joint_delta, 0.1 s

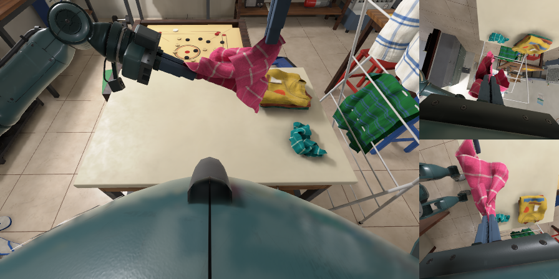R joints 113 30 -89 92 -69 101 -27, 449 -110 1180, 0 0 -100, 100 2 0, 3. L joints 53 42 -45 107 109 -63 -42, 447 41 1104, 0 -90 -43, 100 1 0, 2. Torso joints 437. Base. Head 0 55. Camera 101 0 1353, 57 0 -82, 0 -100 0

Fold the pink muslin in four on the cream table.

R483518502520494476501497 L589489469496469432583498 B500500500
